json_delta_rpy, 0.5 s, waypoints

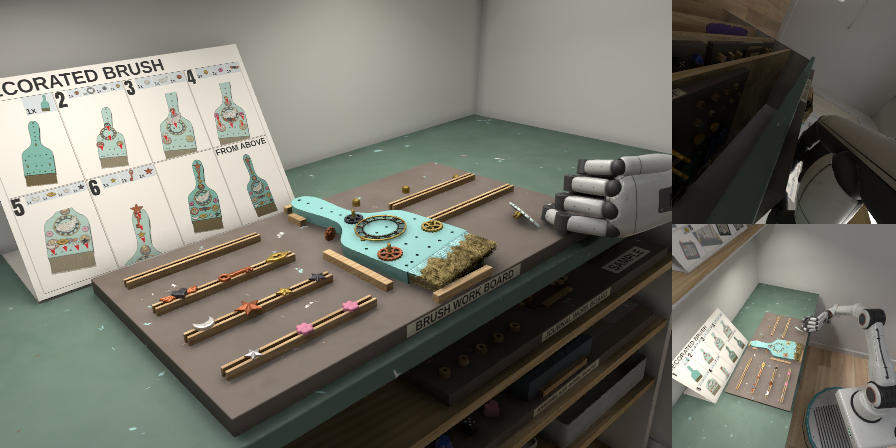R 307 -597 837, 94 -30 -14, 30 95 0, 13, tips 25 42 155, 25 91 157, 9 62 98, -14 58 86, -31 57 77. Base. Camera 183 320 1205, 44 -80 -41, -89 -46 -4

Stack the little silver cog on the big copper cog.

{"arm": {"position": {"x": -0.7, "y": -0.5, "z": 36.6}, "grip": 0.11, "thumb": {"thumb_x": 0.1, "thumb_y": -0.7, "thumb_z": 0.0}, "index": {"index_x": -0.2, "index_y": 1.5, "index_z": -0.4}, "middle": {"middle_x": 0.0, "middle_y": -0.7, "middle_z": 7.7}, "ring": {"ring_x": 0.1, "ring_y": -1.7, "ring_z": 6.5}, "little": {"little_x": 0.2, "little_y": 0.1, "little_z": 5.2}}}
